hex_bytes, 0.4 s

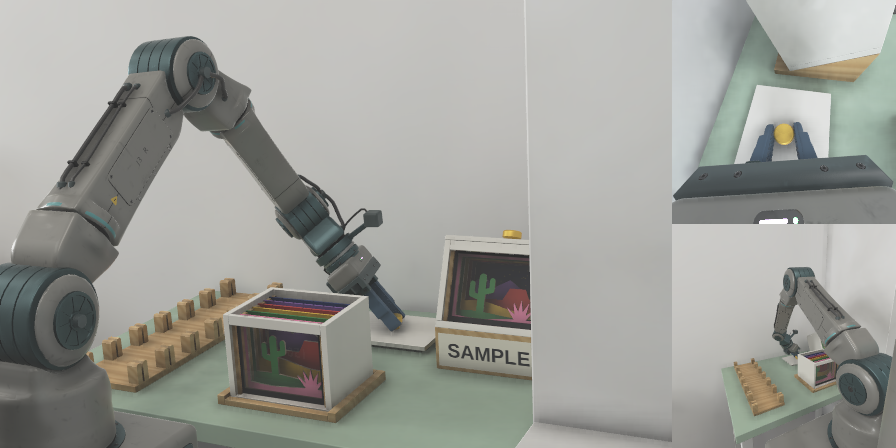R 58 530 1533, 61 78 -15, -24 0 -97, 27. Base. Camera 1420, -2 23 97, 100 7 0

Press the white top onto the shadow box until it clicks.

88A7FC753800800800FF3800800800
